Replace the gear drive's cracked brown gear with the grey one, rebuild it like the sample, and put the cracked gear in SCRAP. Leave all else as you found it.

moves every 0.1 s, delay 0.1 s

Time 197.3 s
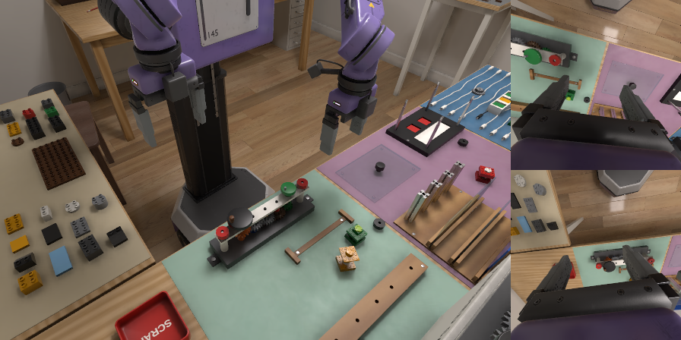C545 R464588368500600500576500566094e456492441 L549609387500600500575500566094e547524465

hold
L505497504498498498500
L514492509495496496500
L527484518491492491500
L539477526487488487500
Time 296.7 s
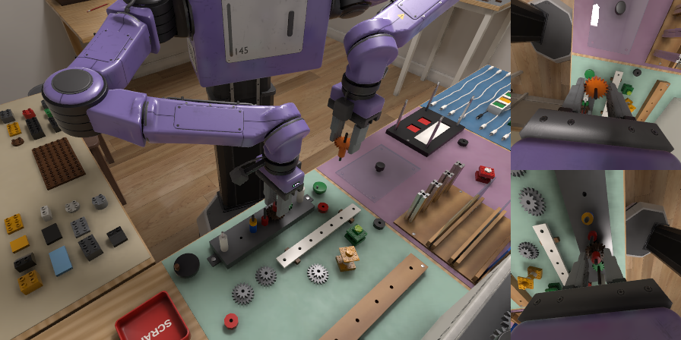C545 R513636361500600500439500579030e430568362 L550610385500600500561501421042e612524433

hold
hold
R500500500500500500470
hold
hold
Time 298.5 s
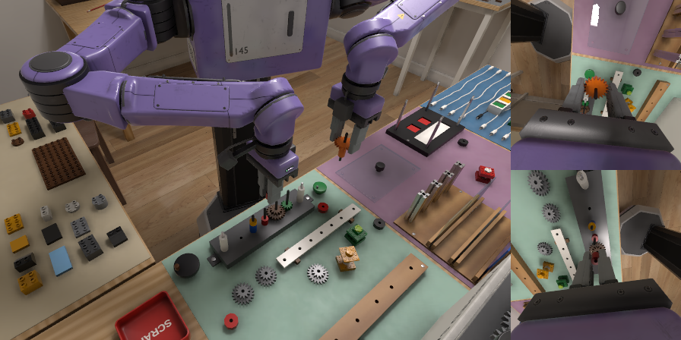C545 R507622357500600500439500579015e424561363 L550610385500600500561500421042e612524433

hold
hold
hold
hold
hold
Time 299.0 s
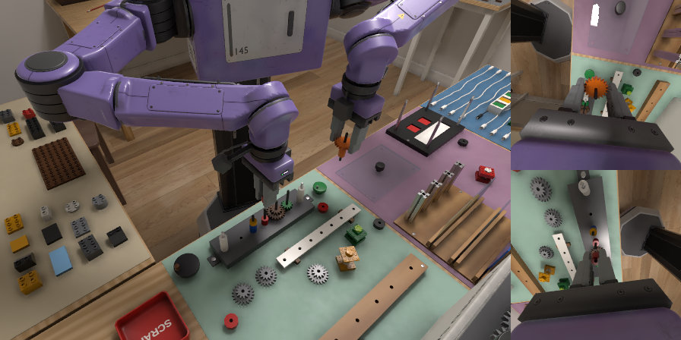C545 R506623356500600500439500579015e423562363 L550610385500600500561500421042e612524433

R500507500e501507500
R500515499e501510500
R500518499e499514501
R500517499e499511501
R500513500
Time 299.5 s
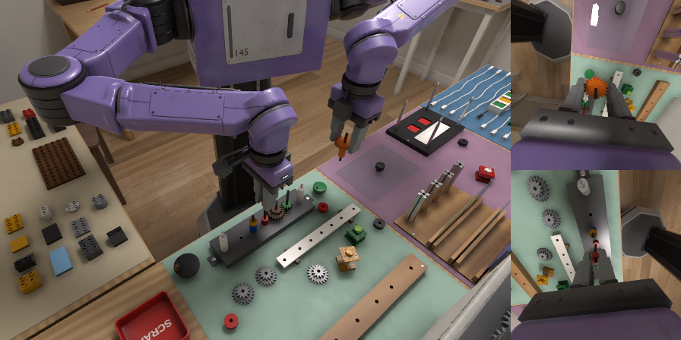C545 R506627356500600500439500579015e423565364 L550610385500600500561500421042e612525433

R500510500
R500506500
R500503500
hold
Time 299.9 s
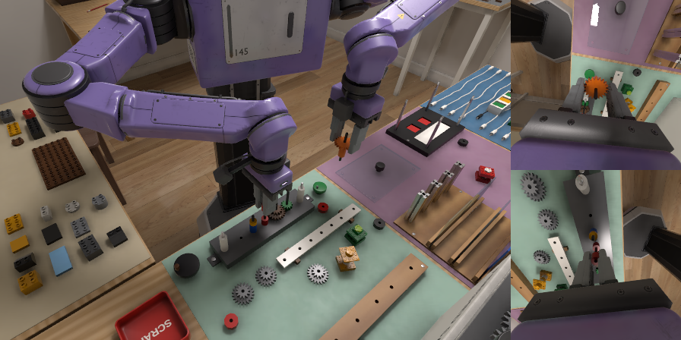C545 R506630356500600500439500579015e423566364 L550610385500600500561500421042e612525433

hold
hold
R500510501
R500519501
R500523501
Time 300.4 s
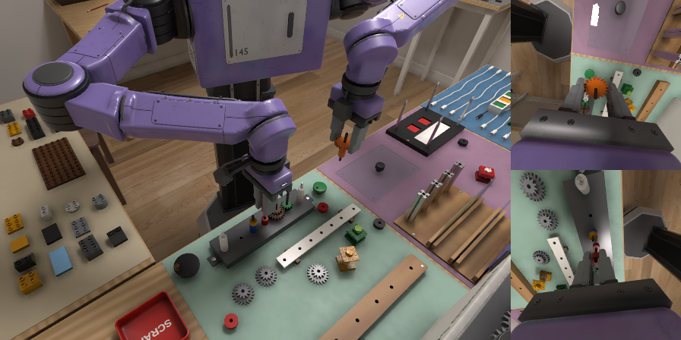C545 R506631356500600500439500579015e423567364 L550610385500600500561500421042e612525433

R500521501
R500514501
hold
hold
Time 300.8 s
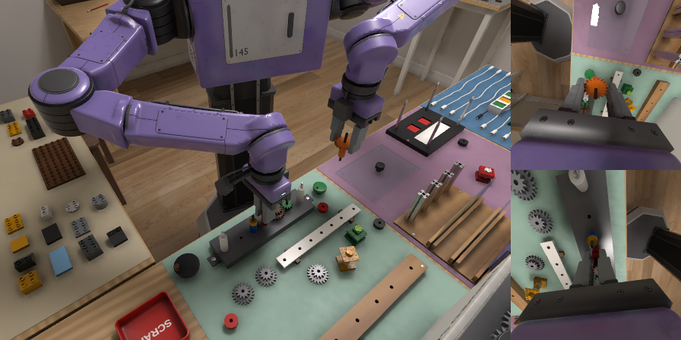C545 R506638356500600500439500579015e424569364 L550610385500600500561500421042e612525433

hold
R500501500500500500513
hold
hold
